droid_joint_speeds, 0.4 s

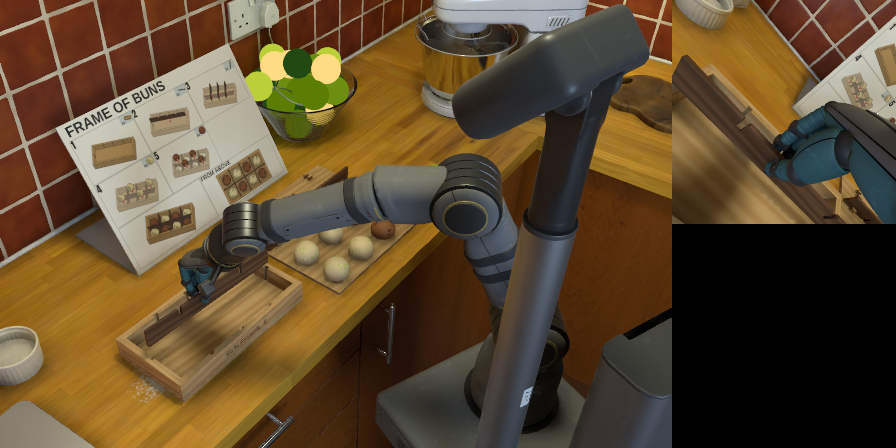R joints -58 19 -8 95 -26 36 47, 412 375 87, 0 0 -100, 93 36 0, 1, tips 12 33 105, 20 47 105, 5 47 106. Torso joints 524. Base. Camera -422 614 927, 67 -39 -63, -51 -86 0

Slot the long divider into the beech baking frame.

[0.00, 0.01, 0.00, 0.00, 0.00, 0.00, 0.01, 1.00, 0.000, 0.000, 0.000, 0.000, 0.000, 0.000, 0.000, 0.000, 0.000, 0.000, 0.000, 0.000, 0.000]
